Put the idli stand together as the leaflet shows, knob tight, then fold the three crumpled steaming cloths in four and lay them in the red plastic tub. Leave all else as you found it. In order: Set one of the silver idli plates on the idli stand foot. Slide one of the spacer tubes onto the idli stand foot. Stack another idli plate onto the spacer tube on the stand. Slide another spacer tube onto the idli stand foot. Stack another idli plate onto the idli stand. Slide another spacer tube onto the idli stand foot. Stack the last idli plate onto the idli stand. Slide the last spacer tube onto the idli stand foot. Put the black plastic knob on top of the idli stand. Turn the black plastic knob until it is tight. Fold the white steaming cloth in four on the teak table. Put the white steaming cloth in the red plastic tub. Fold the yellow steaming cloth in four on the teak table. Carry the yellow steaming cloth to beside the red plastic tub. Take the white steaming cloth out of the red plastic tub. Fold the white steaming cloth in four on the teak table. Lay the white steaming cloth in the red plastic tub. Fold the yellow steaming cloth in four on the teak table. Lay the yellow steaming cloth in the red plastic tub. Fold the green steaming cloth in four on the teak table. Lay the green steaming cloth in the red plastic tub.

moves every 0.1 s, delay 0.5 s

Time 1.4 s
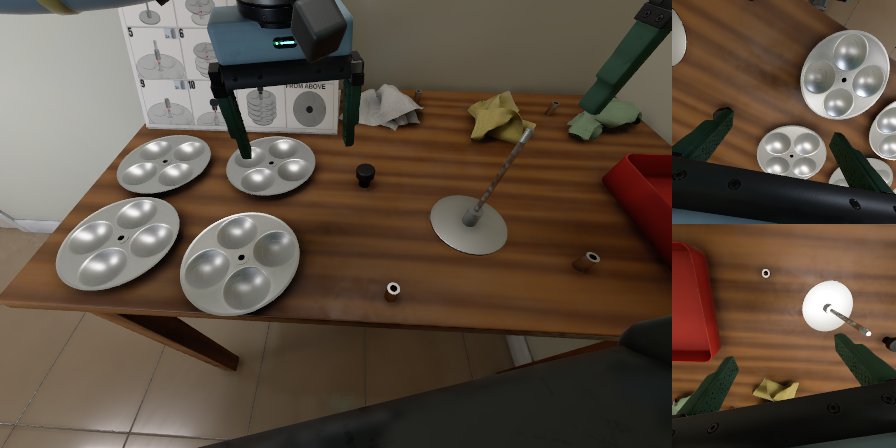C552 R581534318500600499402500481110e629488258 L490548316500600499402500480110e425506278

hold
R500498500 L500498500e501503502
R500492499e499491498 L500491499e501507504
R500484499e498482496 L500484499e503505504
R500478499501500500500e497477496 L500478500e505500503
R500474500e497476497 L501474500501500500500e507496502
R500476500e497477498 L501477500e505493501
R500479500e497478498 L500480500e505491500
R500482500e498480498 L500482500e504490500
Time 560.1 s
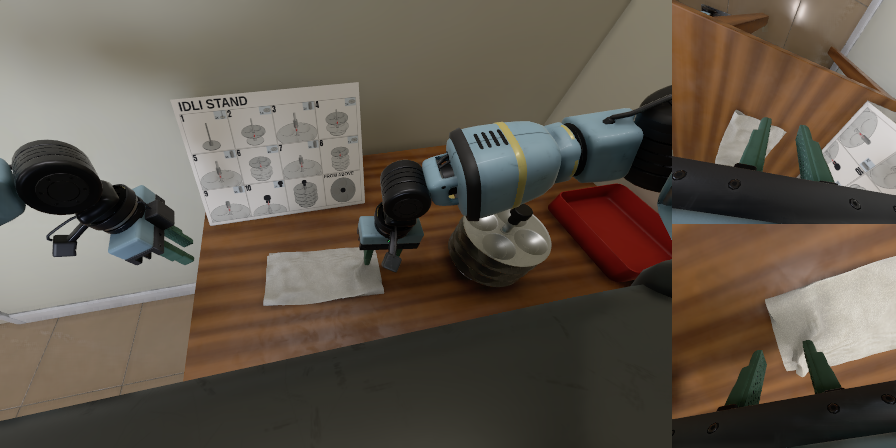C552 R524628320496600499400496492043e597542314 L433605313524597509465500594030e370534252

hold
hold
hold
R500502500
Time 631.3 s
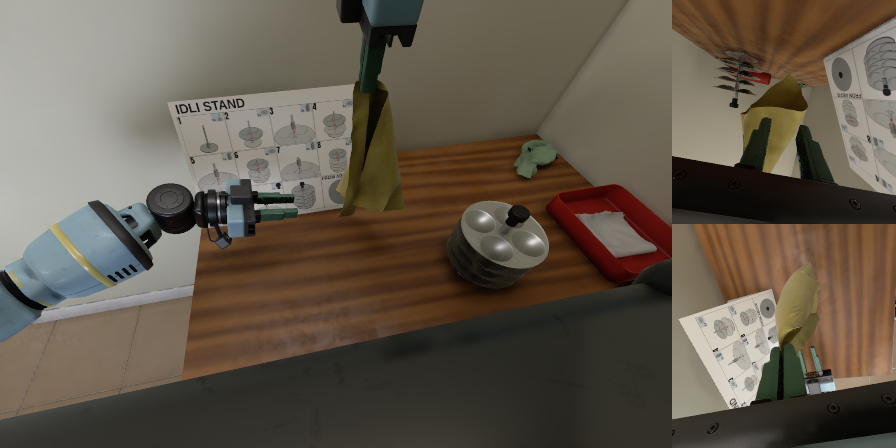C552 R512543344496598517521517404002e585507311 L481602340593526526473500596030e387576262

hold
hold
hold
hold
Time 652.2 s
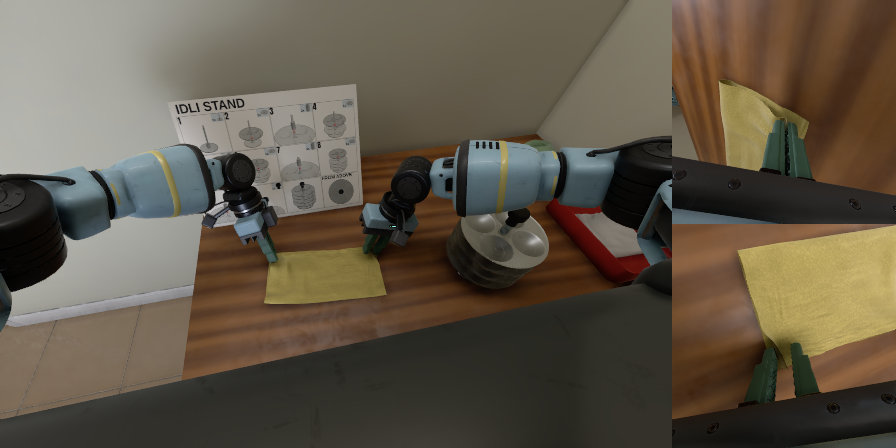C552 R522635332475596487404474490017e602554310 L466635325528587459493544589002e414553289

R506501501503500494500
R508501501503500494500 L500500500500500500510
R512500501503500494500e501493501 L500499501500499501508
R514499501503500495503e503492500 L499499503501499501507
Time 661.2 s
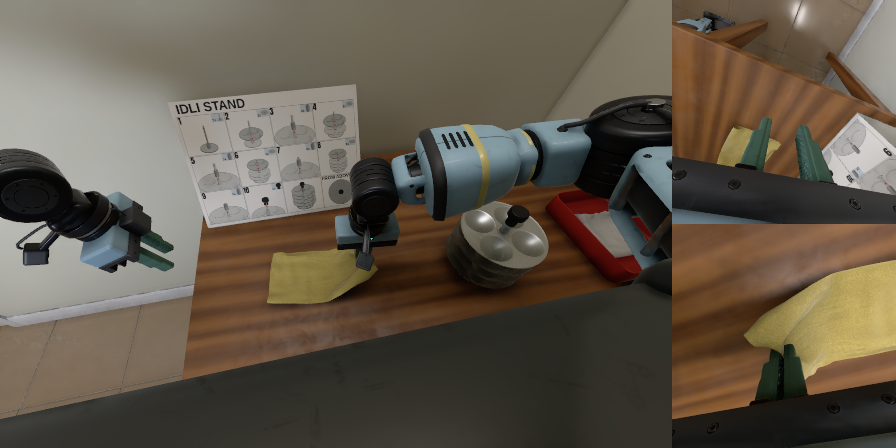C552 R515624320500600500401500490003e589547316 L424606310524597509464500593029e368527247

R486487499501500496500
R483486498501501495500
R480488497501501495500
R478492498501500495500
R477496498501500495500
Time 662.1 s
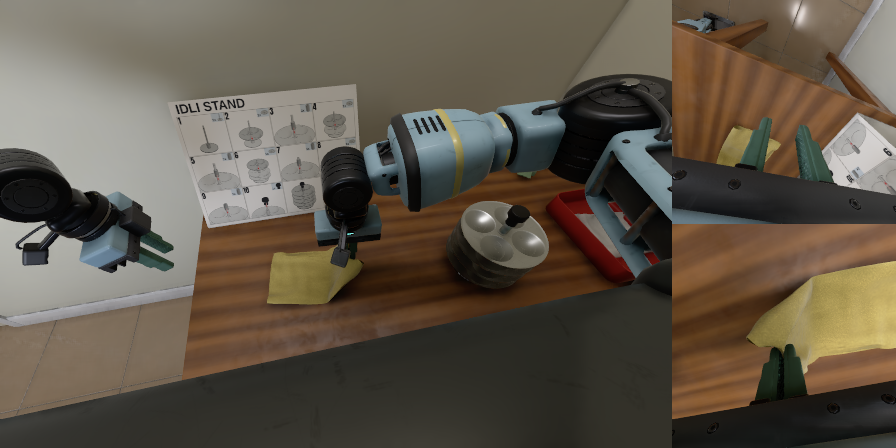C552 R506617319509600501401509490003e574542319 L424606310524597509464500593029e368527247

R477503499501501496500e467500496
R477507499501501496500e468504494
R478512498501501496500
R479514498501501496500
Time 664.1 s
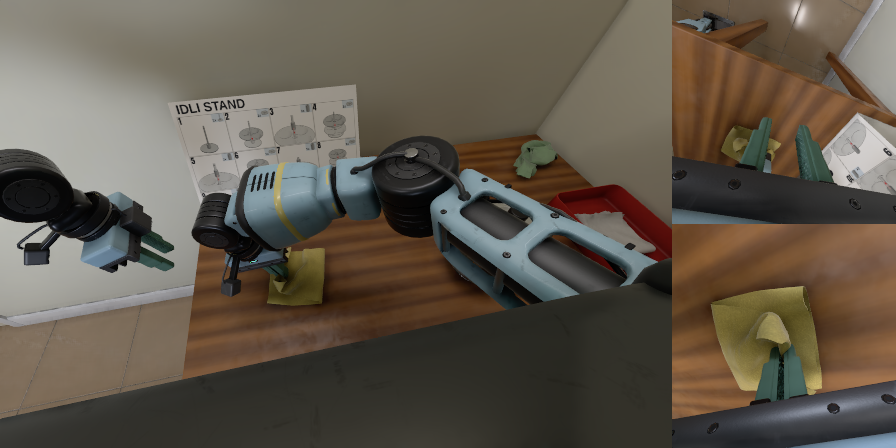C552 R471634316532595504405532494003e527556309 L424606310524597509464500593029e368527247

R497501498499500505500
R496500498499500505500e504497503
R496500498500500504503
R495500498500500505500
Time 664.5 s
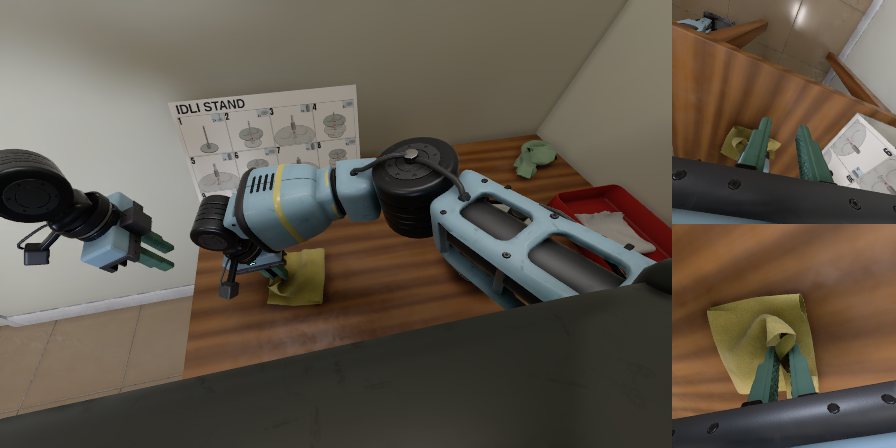C552 R470635314529596502404529494020e527556309 L424606310524597509464500593029e368527247

R495500498499500505500
R495500498500500505500
R495500498500500505500
R494500498500500505500
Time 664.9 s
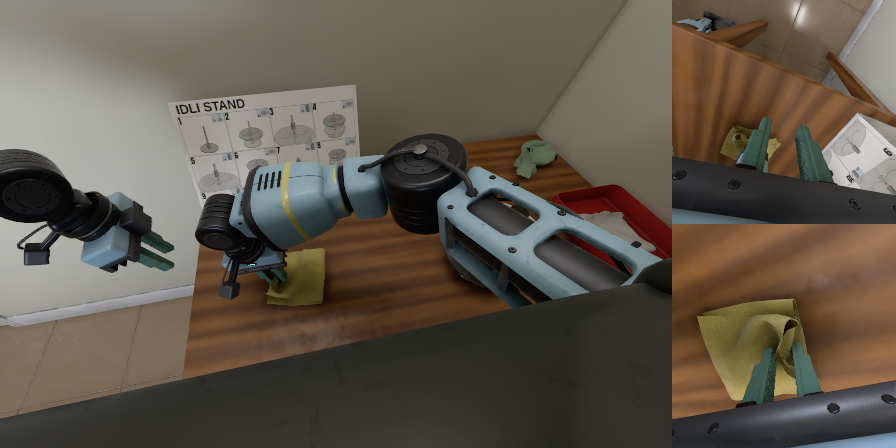C552 R468635313522598502403522493023e529556310 L424606310524597509464500593029e368527247

R493500498499500505500
R492501498499500505500
R491501498500500504500
R489500497500500504500
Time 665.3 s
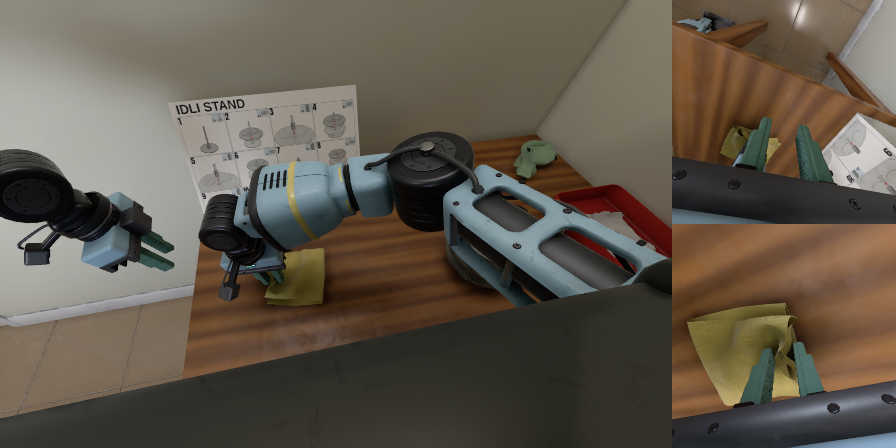C552 R466635312514599501401514493023e532556311 L424606310524597509464500593029e368527247

R488499497500500504503
R490498499500500503500
R492496500500500502505
R495492501
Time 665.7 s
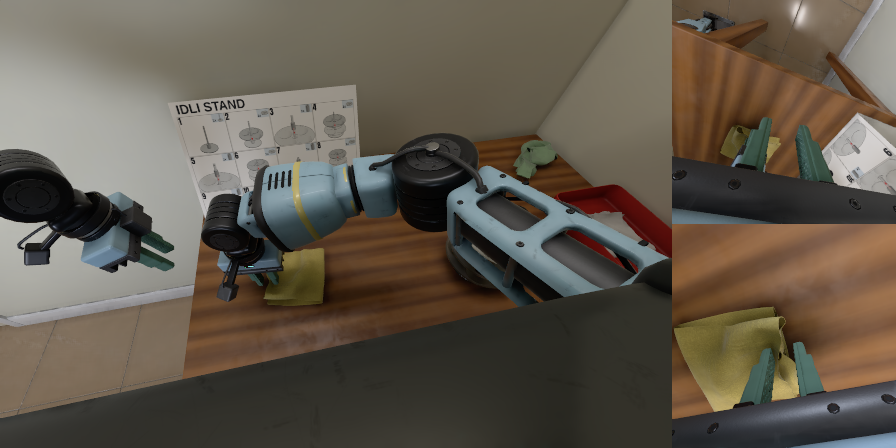C552 R462635312507600500400507493023e533557311 L424606310524597509464500593029e368527247

R498488502500500501503
R499487501
R499487501500500500505
R500488502e500490502
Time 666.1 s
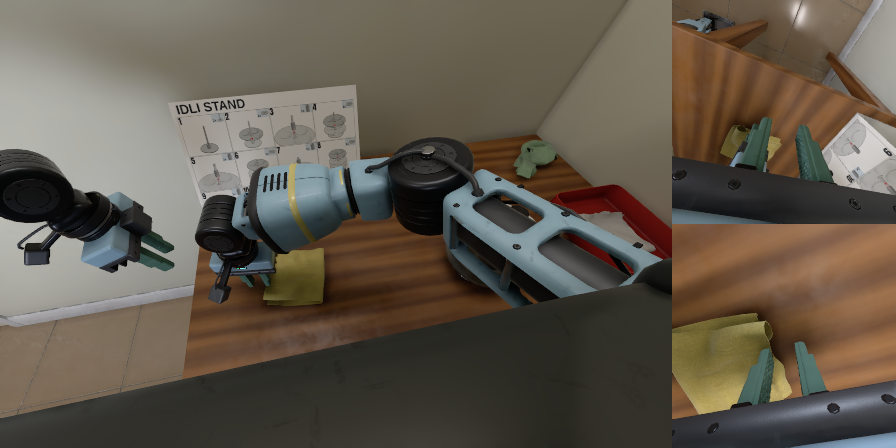C552 R458634311503600500400503493029e531557310 L424606310524597509464500593029e368527247

R502490502500500499504
R505491502
R506491503500500500505
R508491504
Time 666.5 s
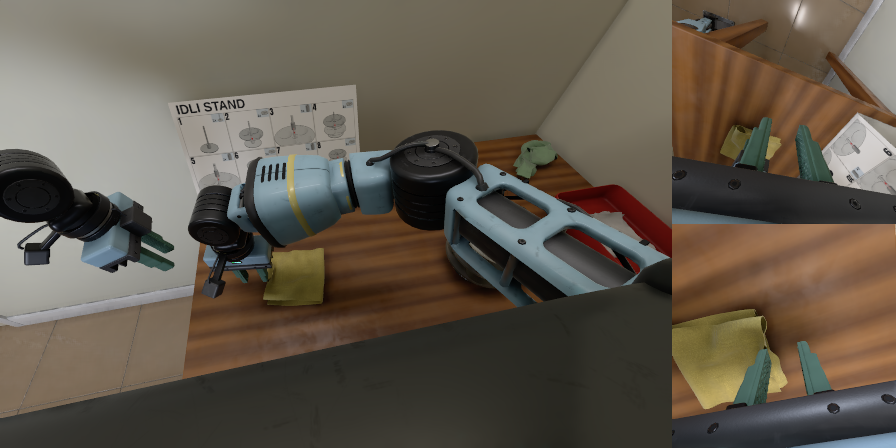C552 R457629311502600500400502493037e532555311 L424606310524597509464500593029e368527247

R510492504500500499504
R511492505
R511493505
R507496504
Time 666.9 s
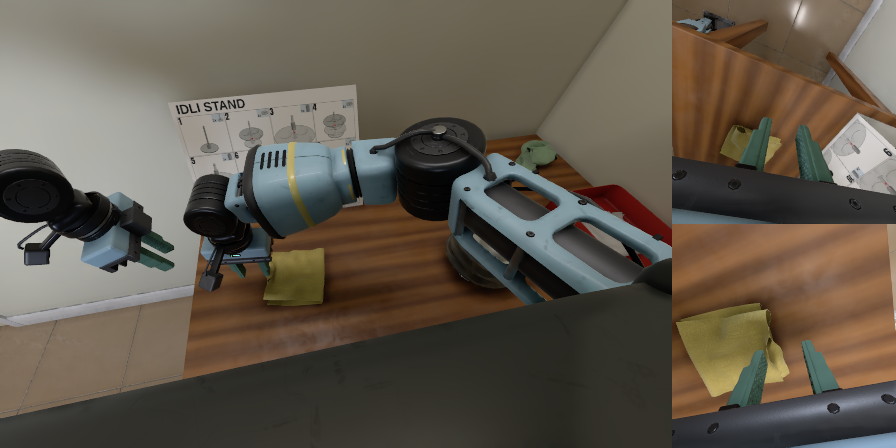C552 R459624313503600500400503493046e533551313 L424606310524597509464500593029e368527247

hold
hold
R502506500500500499503
R504513501500501499509
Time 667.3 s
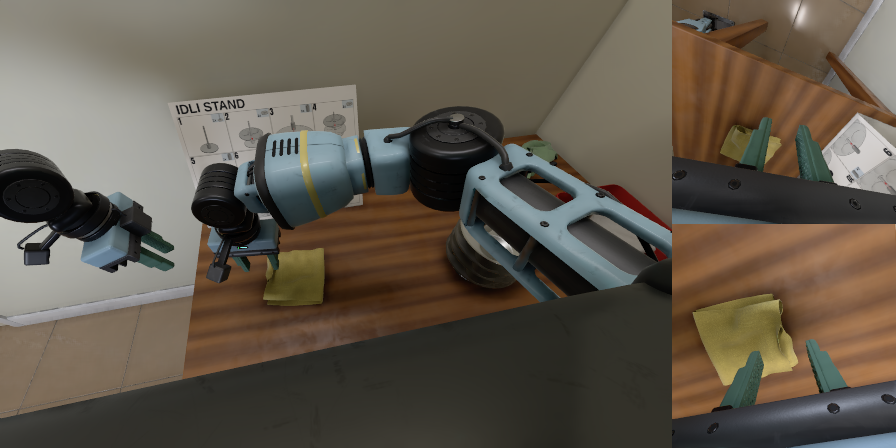C552 R464621315503600501400503493050e538549315 L424606310524597509464500593029e368527247

R505518501
R506522501500501499500
R505525501e499511498
R502524501e498510498
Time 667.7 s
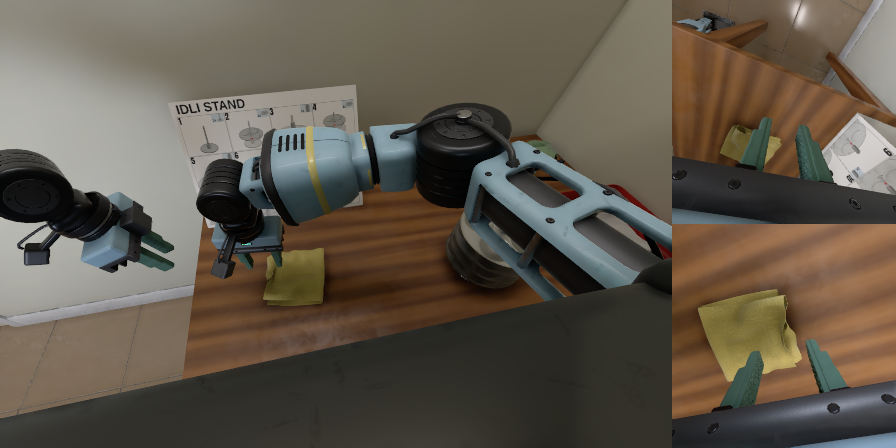C552 R465622315504600500400504493052e538549315 L424606310524597509464500593029e368527247

R501519500
R500512500
R500505501
hold
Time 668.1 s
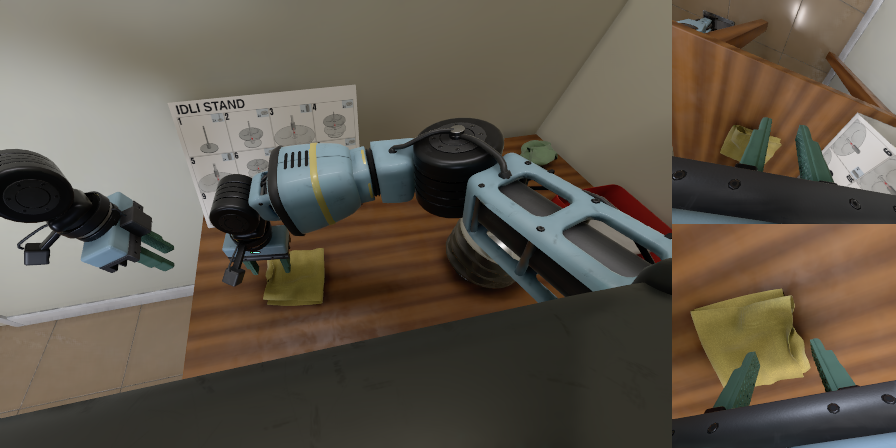C552 R467631315505600500400505495059e538554314 L424606310524597509464500593029e368527247

hold
hold
R500501500
R501503500
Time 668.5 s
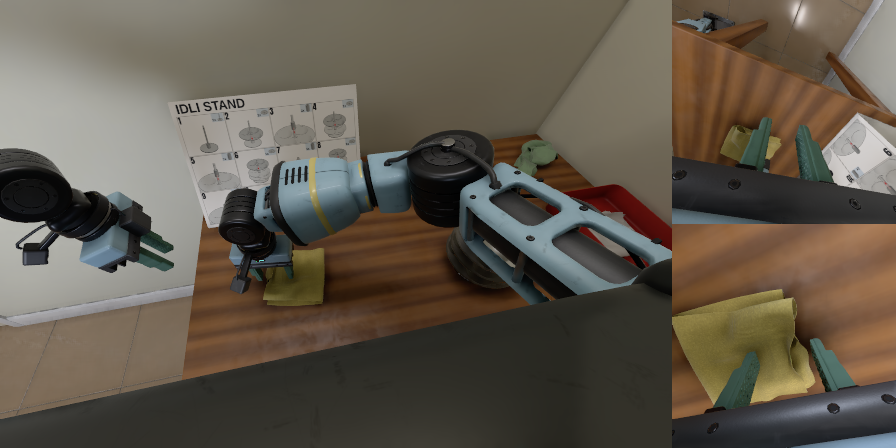C552 R467636315505600500400505495059e538557313 L424606310524597509464500593029e368527247

R501504499
R500504500
R500504500
R500504500
R500505500
hold
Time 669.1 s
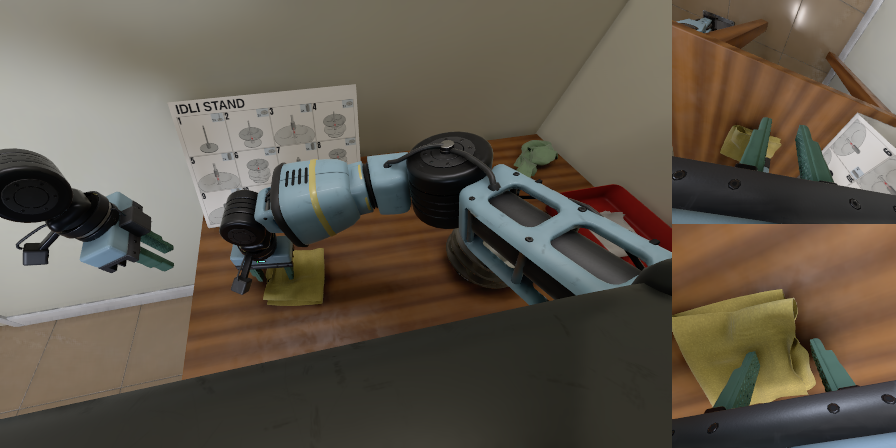C552 R467637315505600500400505495059e538558313 L424606310524597509464500593029e368527247

R501504500500500499494
R503504500
R504504500500500498488
R506503500
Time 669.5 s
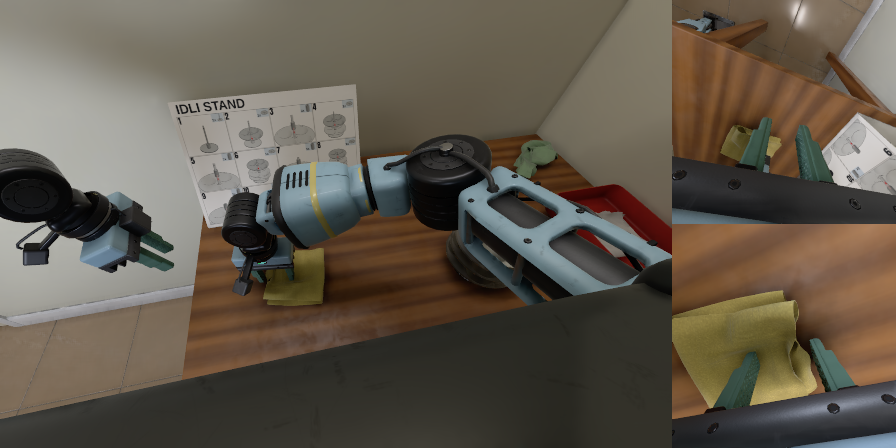C552 R467638316504600500400504495058e538558313 L424606310524597509464500593029e367527247

R507503500500500498490
R507504501
R506504501500500498490
R507504501500500497490
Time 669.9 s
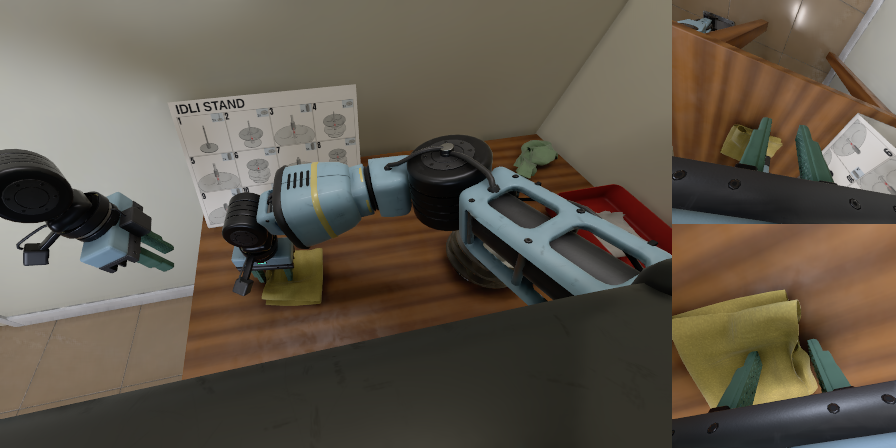C552 R467638315504600500400504495048e539558313 L424606310524597509464500593029e368527247

R506504501500500498495
R506504501
R507504501500500498490
R507503501500500498490
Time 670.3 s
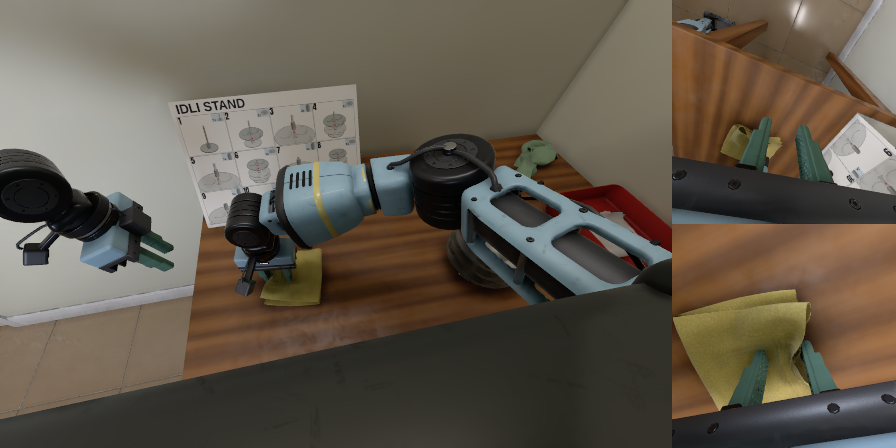C552 R468638315505600500400505495032e539558314 L424606310524597509464500593029e368527247

R505504500500500499492
R505504500500501499500
R506503500500501498494
R507503500500500498494
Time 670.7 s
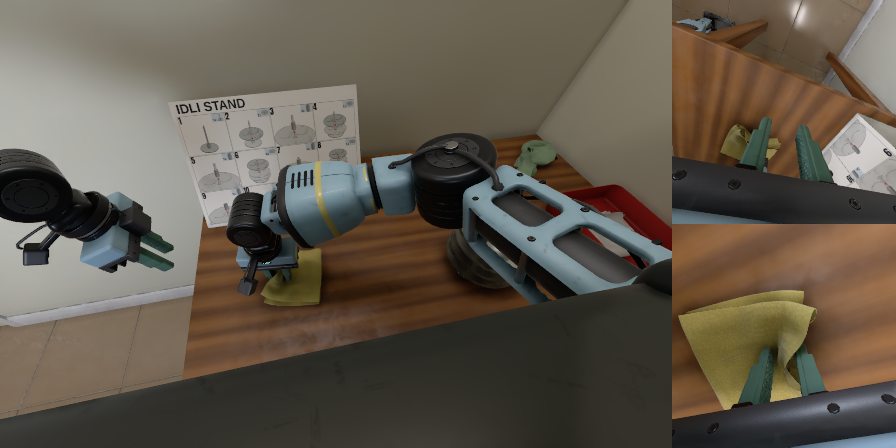C552 R470638316507600500400507495020e540558314 L424606310524597509464500593029e368527247

R506504500
hold
hold
hold
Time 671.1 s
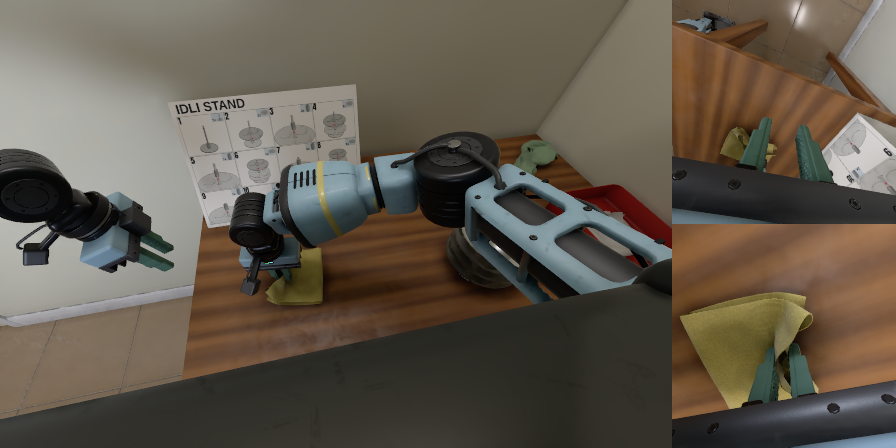C552 R472638316508600500400508495007e541558314 L424606310524597509464500593029e368527247

R502498501500500500500
R503494501
R503489501500500501500
R503485500500500502500
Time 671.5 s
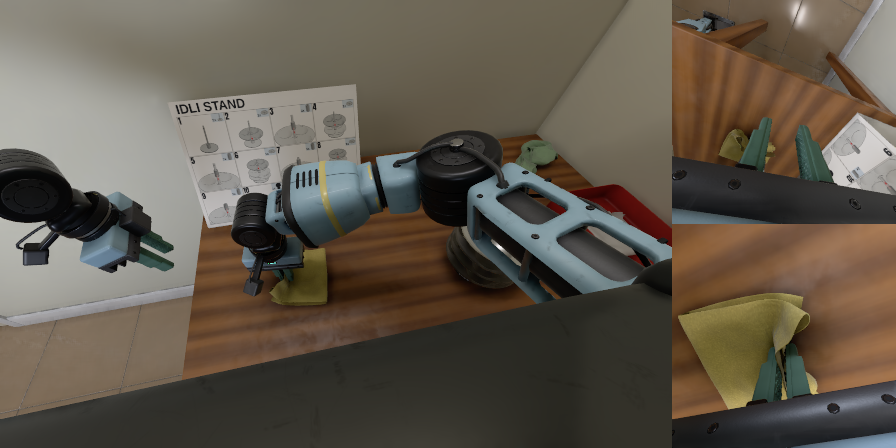C552 R473638316509600500401509495007e541557314 L424606310524597509464500593029e368527247

R503483500500500502500
R503482501500500502500
R502482501500500502500
R502483501500501502500
R502488500
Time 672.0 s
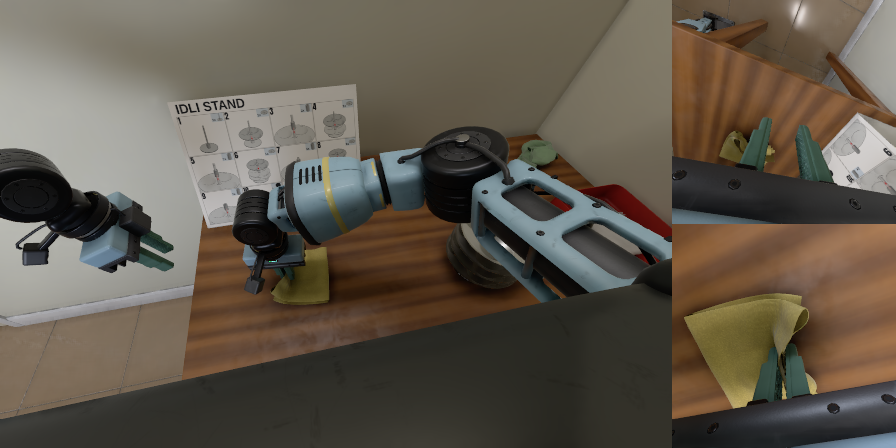C552 R474635316508600501400508495006e544555316 L424606310524597509464500593029e368527246

R502492500500500501500
R501496500
hold
hold
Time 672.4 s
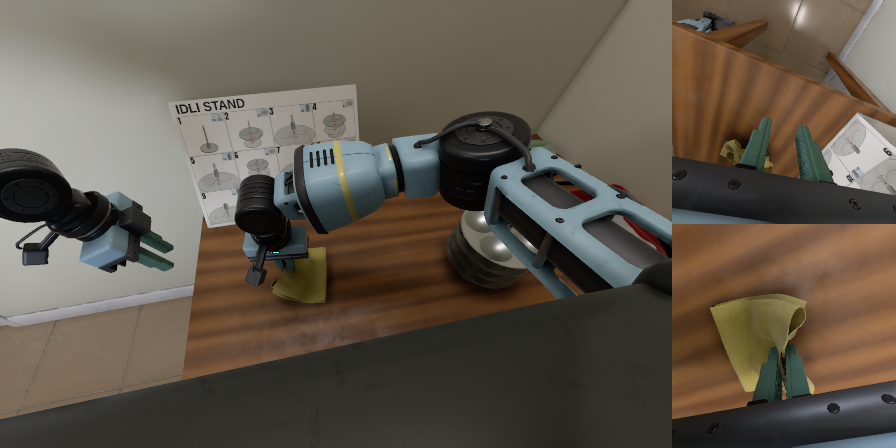C552 R475627316505600501400505495006e548551317 L424606310524597509464500593029e368527246

hold
R504496500
R509491499499500501500e511491503
R513487500
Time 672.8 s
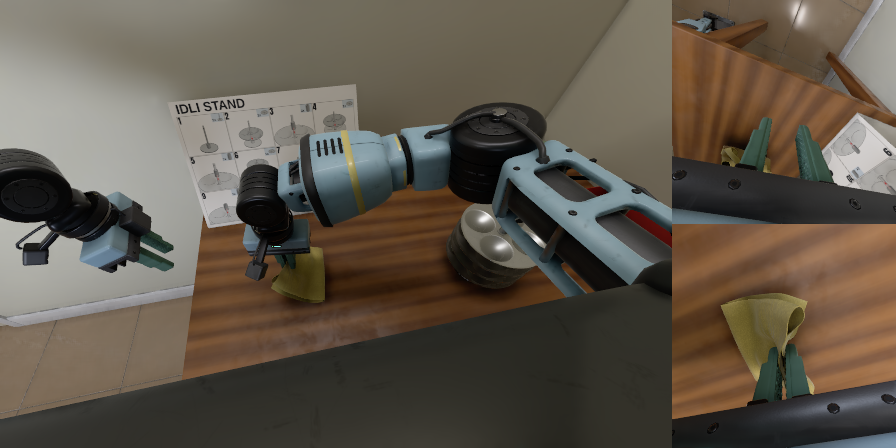C552 R476624316504600501400504495006e550550318 L424606310524597509464500593029e368527246

R516485500499500502500
R516483500
R516481501500500502500
R516480502
R516480502
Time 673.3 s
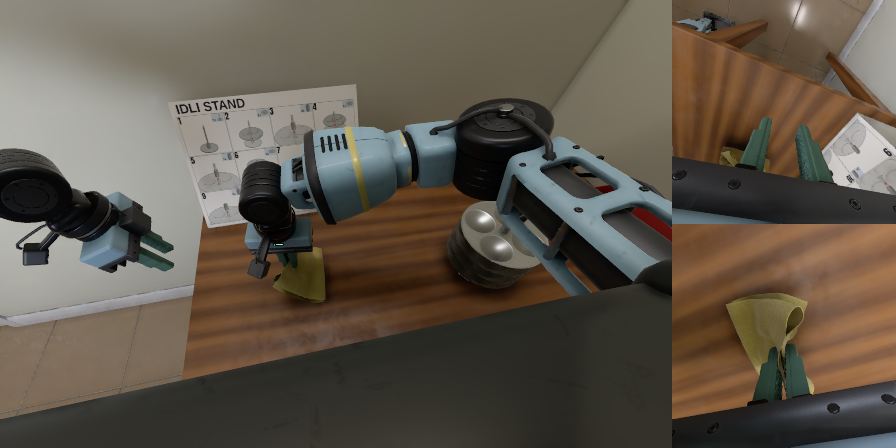C552 R479621316503600500400503495006e554547319 L424606310524597509464500593029e368527247

R515480503
R514478504
R514479504
R513478505e513485499
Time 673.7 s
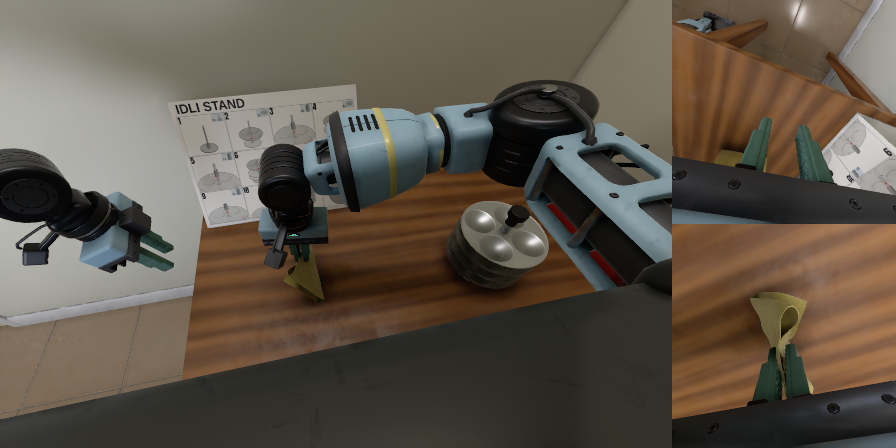C552 R486613317500600500400500495006e563543320 L424606310524597509464500593029e368527246

R512479505501499500500e512484498
R511478506502500500500
R509479505502500500500
R508483505502500500500
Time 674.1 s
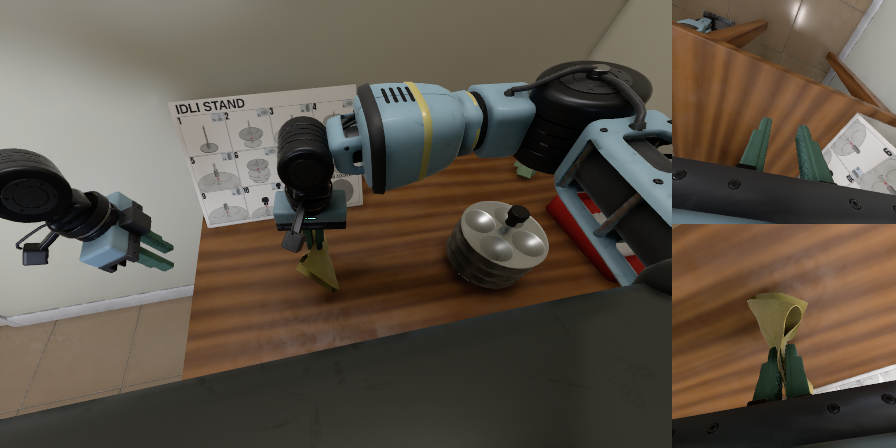C552 R492604318500600500400500495006e571538320 L424606310524597509464500593029e368527246

R506486504502500501500
R504490503
R502495502
hold
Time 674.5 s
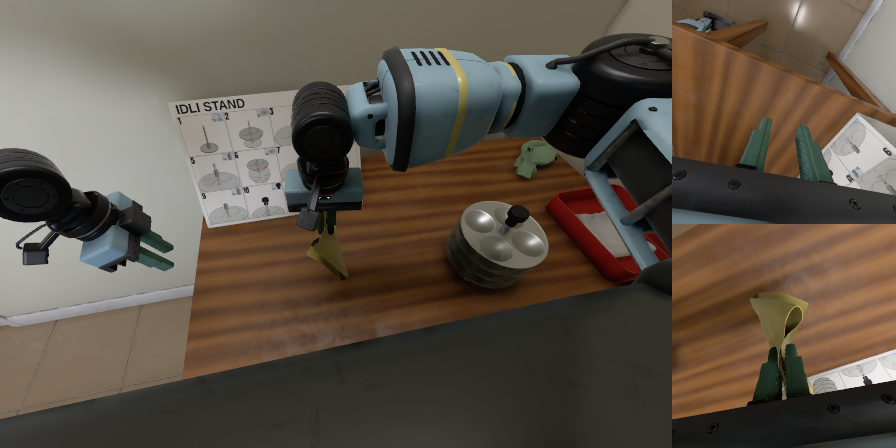C552 R498594321500600502400500495006e576532319 L424606310524597509464500593029e368527247

hold
hold
hold
hold
